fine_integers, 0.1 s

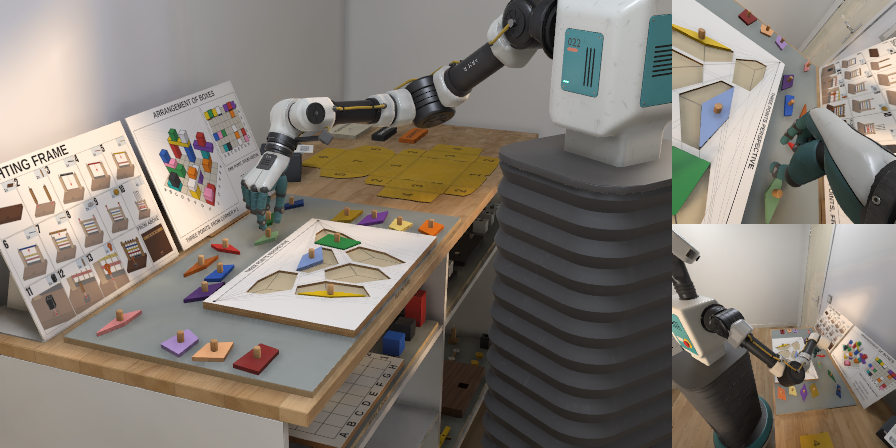R 443 -464 938, -1 0 -100, 91 42 -1, 18, tips 15 24 125, 15 70 126, 7 43 74, -10 40 66, -22 39 59. Base. Camera 1246 1078 1567, -50 -80 -34, -85 53 0
44348,-46351,93847,-16835,-26346,59,1759,1501,2400,12475,1506,7001,12586,654,4316,7383,-1007,4040,6581,-2162,3905,5912,0,0,0

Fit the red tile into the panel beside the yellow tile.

47811,-48343,93774,-21301,-22988,85,1742,1514,2408,12477,1494,6964,12584,611,4336,7373,-1010,4046,6586,-2120,3939,5891,-13,-3,3
